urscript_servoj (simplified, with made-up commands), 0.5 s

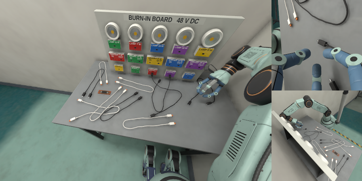R joints 24 35 65 21 109 22, 442 -111 885, -47 50 -73, 50 -53 -69, 27, tips 0 -21 147, 18 11 146, -19 11 146. Torso joints 87. Base. Head 10 54. Camera 74 222 1324, 58 10 -80, 17 -99 0
servoj([0.4120, 0.6067, 1.1283, 0.3709, 1.9076, 0.3762])
rq_move(207)
set_thumb([0.000, -0.021, 0.147])
set_index([0.018, 0.011, 0.146])
set_middle([-0.019, 0.011, 0.146])
set_torso([0.087])
set_base([0.000, 0.000, 0.0000])
set_head([0.1724, 0.9350])

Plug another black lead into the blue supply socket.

servoj([0.3787, 0.6105, 1.2960, 0.4083, 1.8240, 0.3521])
rq_move(206)
set_thumb([0.000, -0.022, 0.147])
set_index([0.019, 0.011, 0.147])
set_base([0.000, 0.000, -0.0001])
